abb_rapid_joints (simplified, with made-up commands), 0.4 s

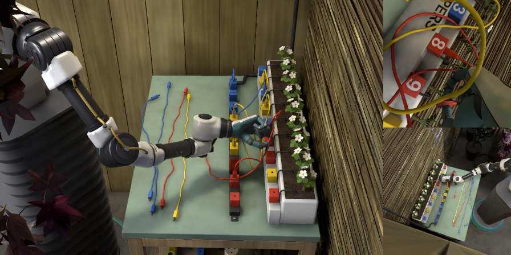R joints -2 37 69 -63 -35 27, 440 -635 148, 8 -98 -18, 100 8 0, 1, tips 16 34 107, 23 55 108, 7 45 62, -10 43 56, -23 42 51. Torso joints 439. Base. Camera -593 -1267 1242, 55 52 -65, 66 -75 -4
MoveAbsJ [-1.8,36.5,68.7,-63.5,-35.4,27.1], v10, fine, tool0;
g_MoveTo 1.1;
Set_thumb [16.0,34.3,106.8];
Set_index [23.1,55.5,108.3];
Set_middle [6.5,45.4,62.0];
Set_ring [-10.3,43.4,55.8];
Set_little [-22.5,42.5,50.6];
Set_torso [438.6];
Set_base [0.0,0.0,0.0];

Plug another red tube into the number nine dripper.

MoveAbsJ [-1.9,36.6,68.8,-63.4,-35.5,27.2], v10, fine, tool0;
g_MoveTo 0.0;
Set_thumb [18.5,46.0,100.4];
Set_index [20.5,44.5,102.0];
Set_middle [6.5,45.4,62.1];
Set_ring [-10.3,43.5,55.7];
Set_little [-22.2,42.4,50.7];
Set_base [0.2,0.1,0.0];
